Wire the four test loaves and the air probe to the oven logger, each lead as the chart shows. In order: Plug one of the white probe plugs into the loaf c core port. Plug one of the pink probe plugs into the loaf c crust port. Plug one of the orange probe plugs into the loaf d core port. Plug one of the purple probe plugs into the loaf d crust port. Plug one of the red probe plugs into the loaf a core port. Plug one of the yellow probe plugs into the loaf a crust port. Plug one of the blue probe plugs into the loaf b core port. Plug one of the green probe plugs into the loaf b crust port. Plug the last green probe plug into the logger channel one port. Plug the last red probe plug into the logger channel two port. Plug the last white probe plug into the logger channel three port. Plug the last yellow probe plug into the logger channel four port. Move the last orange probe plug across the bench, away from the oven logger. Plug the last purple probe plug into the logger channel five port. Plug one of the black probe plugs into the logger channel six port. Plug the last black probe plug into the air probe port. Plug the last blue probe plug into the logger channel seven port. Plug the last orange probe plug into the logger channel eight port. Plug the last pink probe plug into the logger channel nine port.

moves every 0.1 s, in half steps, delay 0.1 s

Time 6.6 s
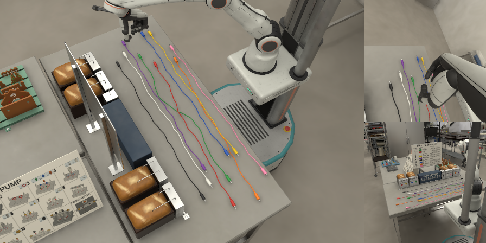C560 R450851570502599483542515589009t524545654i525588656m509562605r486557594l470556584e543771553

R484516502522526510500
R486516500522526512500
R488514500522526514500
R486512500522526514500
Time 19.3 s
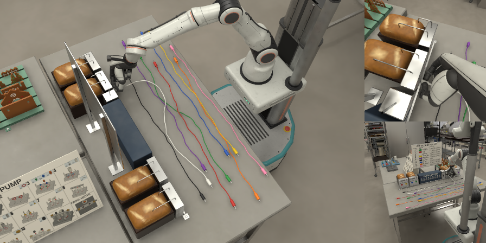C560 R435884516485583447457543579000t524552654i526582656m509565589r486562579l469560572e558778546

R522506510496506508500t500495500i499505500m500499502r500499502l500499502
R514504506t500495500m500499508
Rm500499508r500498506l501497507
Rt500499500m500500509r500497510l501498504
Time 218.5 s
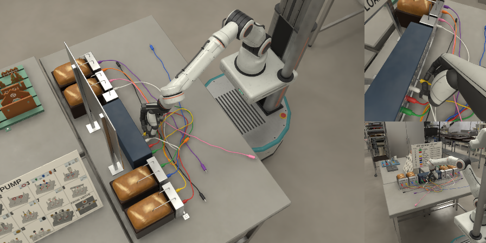C560 R472883456488584446455543578000t525553654i526580656m509564589r485561579l469560572e569797541

R494498496t501506497i501495497
R492496498
R492496498
R492498498i501494497m500500501
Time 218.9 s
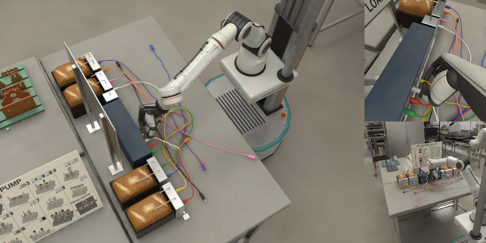C560 R471883455487583446455543578000t524553654i526580656m509564588r485561579l469560572e567798540

R492498496t501508497i501492496
Rt502509496i502490495
Rt502511495i502489494
Rt502512494i502488493
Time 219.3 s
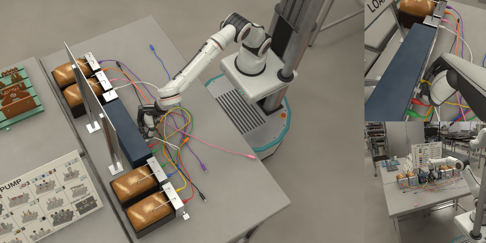C560 R470883455487583446455543578000t524554654i526580656m509564589r485561579l469560572e567799539

R498498502t503514493i503486492
Rt502510495i502489495
Rt501504498i501496498
R502498504t500499500i500501500
R510500508500504502500i500502500
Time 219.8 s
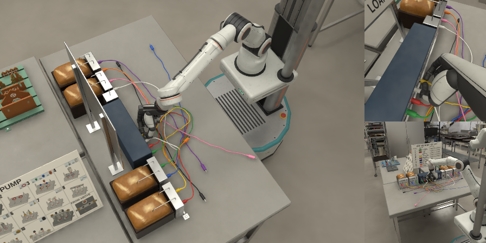C560 R470883455487583446455543578000t524553654i526581656m509564589r485561579l469560572e567798539

R518502510498508506500t500498500i500502500
R520504512496508508500t500497500i500503500
R520506510496506506500t500495500i499504500
R512504506498504504500i499503500
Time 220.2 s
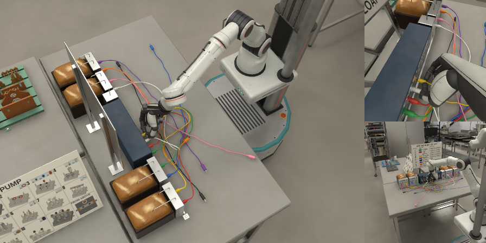C560 R473884456481581445457543579002t524550654i526584656m509564589r485561579l469560572e571795542

R504500504m500499506r500498505l501498505
R500498504500502500500m500499508r501498505l500498504
Ri500501501m500500508r501497509l500497508
Rt500499501m500500504r500499506l500499505
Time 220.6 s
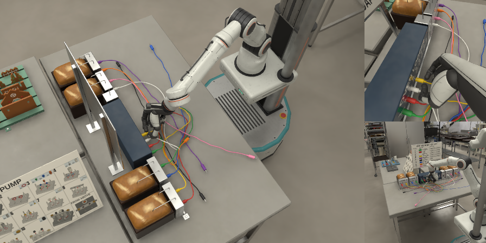C560 R474884457479581445458543580006t524547654i525586656m509563596r486559584l469557576e572795542

Rm500500503r499500505l501500503
Rt500503500i500497500m500499507r500499506l501499505
Rt500506500i500495500
Rt500505500i500495500r500499503
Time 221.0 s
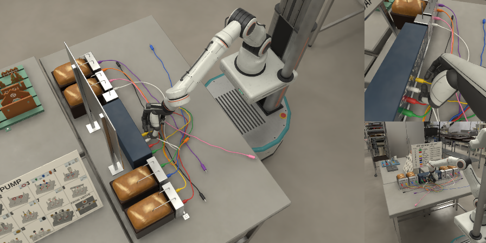C560 R474884457479581445458543580003t524549654i525584657m509562604r486557594l469555584e572795542

Rt500503500i501495500
Rt500502500i501494500
Rt500503500i501494500
Rt500503500i500498500
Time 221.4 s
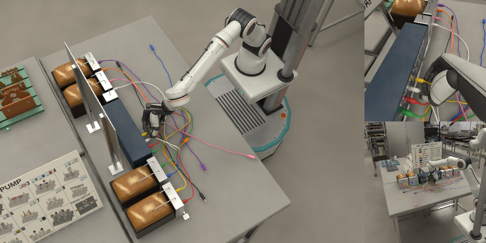C560 R474884457479581445458543580000t524552655i526578658m509562605r486557594l469555585e572795542

Rt501503498i501496497m500500499r500500498l501501499
Rt501506496i501493495m500500496r500500496l501501496
Rt502510495i502488494m500500495r500500496
Rt501506498i501493497m500500495r500500496l501501496
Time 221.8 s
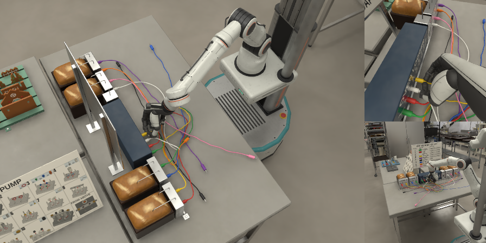C560 R474884457479581445458543580000t524553654i526577656m509562602r486557591l470556582e572795542

R498496500m500500496r500500496l501501496
R494496498t501507497i501494497m500500496r500501496
R492496496t501508496i501492496m500500496r500501496l500501497
R490496496t502510495i502491495m500500496r500501496l500501497
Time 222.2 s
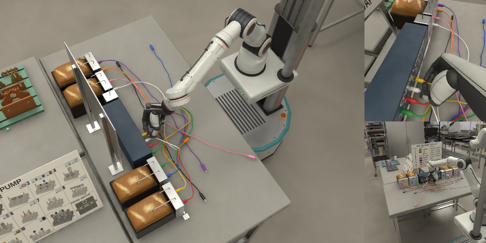C560 R473884456479581445458543580000t524553654i526576656m510562596r486557586l470557577e571795541

R488494494t502511495i502489495m500500496r500501496l500501497
R486494492t503512494i503488494m500500496r500501496l500501497
R484494492t503514493i503487493m500501497r499501497
R488496494t503515493i502486492m500502498r499502498l500501498
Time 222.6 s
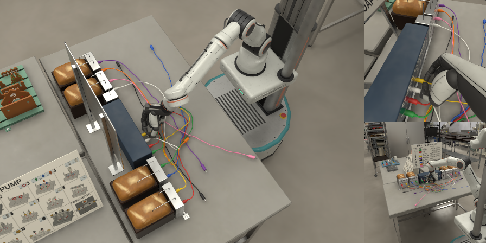C560 R472884456479581446459543580000t524554654i529577656m510562591r486559581l469559573e570796541

R490494496m500502498
R498494500r500502499
R502494502
R504494504
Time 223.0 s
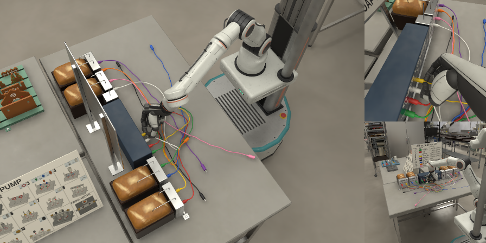C560 R472884456479581445458543580000t523554654i526576656m510564589r486561580l469560572e571796541

hold
hold
hold
R502496504t502512493i502488493m500499501r500500501l501499501
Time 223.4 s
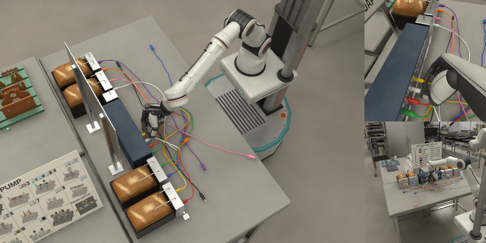C560 R472884456479581445458543580000t524554655i526576656m510564589r486561579l469560572e571795541

Rt502504497i501498497m500497505r500497504l501498505
Rt501494499i499509500m499499509r500498507l501497509
Rt500491500i498512501m499499509r500498512l501497509
Rt500490501i498512502r500499509l500499503
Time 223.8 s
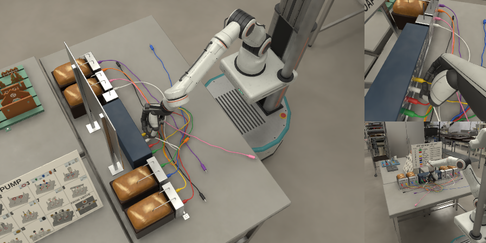C560 R473884456479581445458543580005t524548654i525586656m509562598r486558590l470556582e571795541

Rt500495501i499505501m500500503r500499506l500500503
Ri500501500m500500503
Rm500500503
Rm500500503l501500502
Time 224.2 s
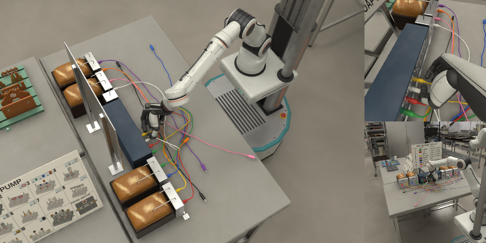C560 R473884456479581445458543580010t524544655i525589657m509562602r486557594l469556583e571795541

R500498502m500500503
Rm500500503
hold
hold
R504482512
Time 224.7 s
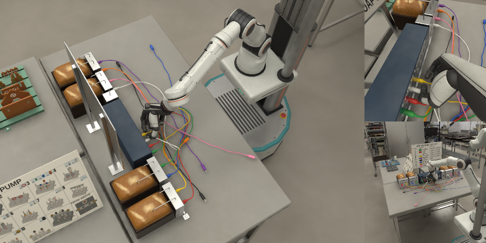C560 R473884456479581445458543580010t524544655i525589657m509561605r486557594l470556585e571795541

R512464522500498500500
R537460525504496504500
R564472521510494508500
R588486508516490512500
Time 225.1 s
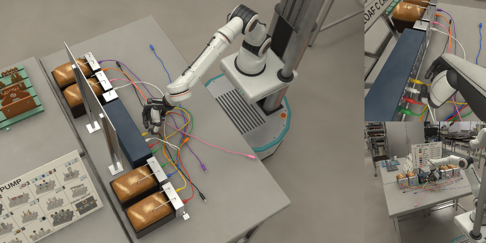C560 R478878460478582446455541580010t525544655i525589657m509561605r486557594l470556585e578789547

R602502498522486514500
R608512492526484515500
R608514490526484517500
R606514490524486516500
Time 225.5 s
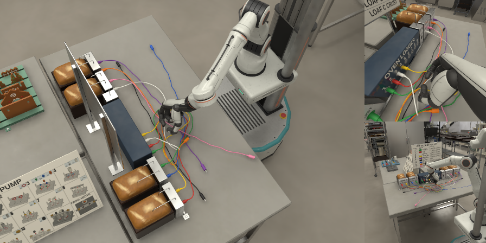C560 R500878460474587458443522579010t525544655i525589657m509561605r486557594l470556585e589786549

R604516492522486514500
R592518494518488512500
R576522494514490508500
R552530497510494504500
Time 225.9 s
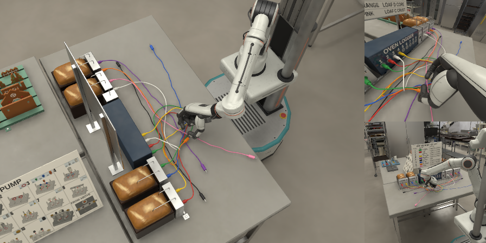C560 R522883458468589469434502575010t525544655i525589657m509561605r486557594l470556585e596785547

R528532499
R512520500
hold
hold
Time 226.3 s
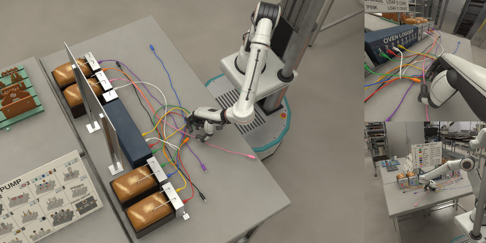C560 R526887458467590471433500574010t525544655i525589657m509561605r486557594l470556585e596786545

hold
R484502496500490500500t500502500i500497500
R470506491500482500500t500502499i500497499r500500499l500500499
R464510491500484500500t500502500i500498500r499500500l500499500
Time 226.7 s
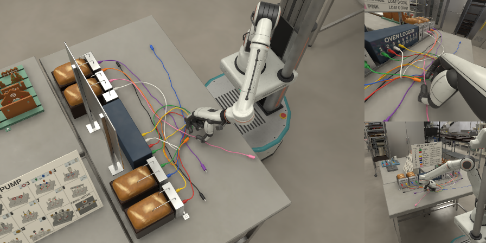C560 R524888457469590469430500571008t525545655i525588657m509561605r486557594l470556585e595786545

R466512491500486500500t500502499i501497499m500500499r500500499l500500499
R478518492t500501500i500499500m500500501r500501500l501500500
R490520496t500501499i500498499m500501500r500500499
R502512496498506502500t500499500i500501500m500501501r500500501l500500501
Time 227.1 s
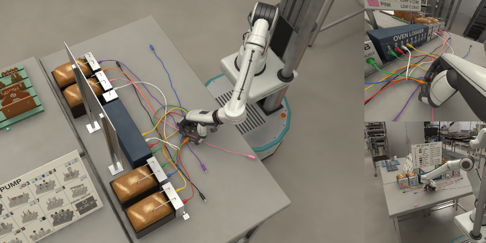C560 R518893454472590467424500565005t525547654i525586656m509561605r486557593l470556584e593787543

R508504494498512502500
R512500492500514500500t500499501
R510500492500516500500
R510500492500516500500
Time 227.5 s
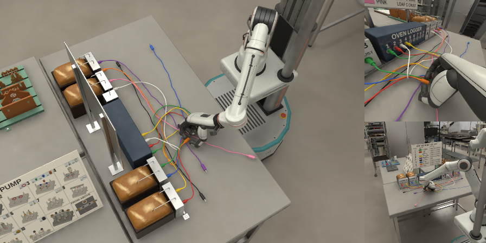C560 R519893453469590470430500572007t525546654i525587656m509562605r486557594l470556585e593790538

R510500492500514500500
R506502494500508500500
R502504498
R502504502
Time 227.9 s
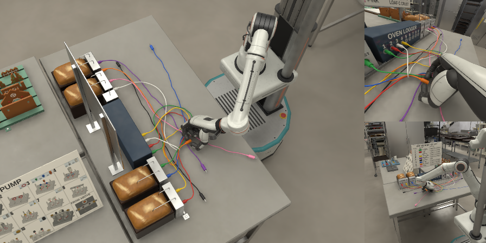C560 R521894451466590473437500577007t525546655i525587656m509562605r486557594l470556585e593792535

hold
hold
hold
hold
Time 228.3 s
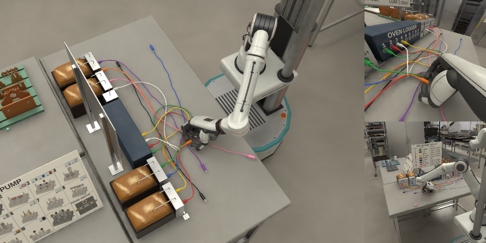C560 R521894451466590472436500577007t525546655i525587656m509562605r486557594l470556585e593792535

R500500504500504500500t500505500i500495500
R500500506500506500500
R500500504500504500500t499505500i500495500
Rt500503500i501495500
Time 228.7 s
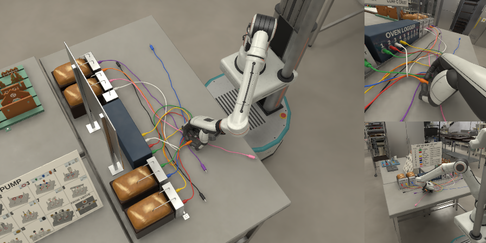C560 R521895452465590473439500579000t524551655i526582657m509562605r486557594l470556585e593793534

Rt500498500i500499500
Rt501503498i501495498m500500498r500500498l501500498
Rt501508496i501491495m500499495r500500496l501500496
Rt501512495i502489494r500500496
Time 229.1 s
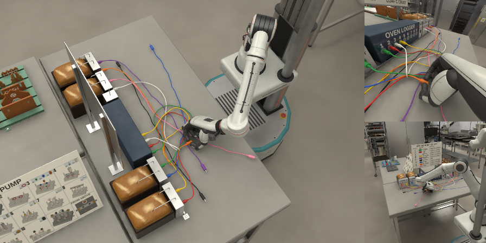C560 R521895452465590473439500579000t525551654i526580656m509562603r486557592l470556583e593793534

Rm500500495r500500496l501501496
R500496504t501510496i502491496m500500495r500500496l501501496
R500490504m500500496r500500496
R502482504498502500500t501510495m500500496r500501496l500501497
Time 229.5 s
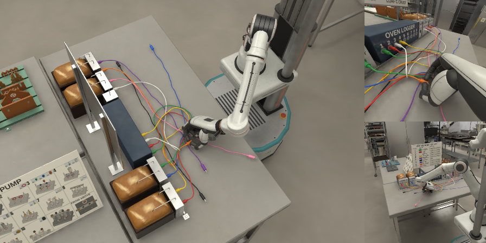C560 R521894452465590474439500579000t525553654i527579656m509562597r486557587l470557578e593792534

R508474510i501490495m500500496r500501496l500501497
R516472518500504500500m500500496r500501496l500501497
R522482524500516500500m500501496r499501496l500501497
R524492524500524500500
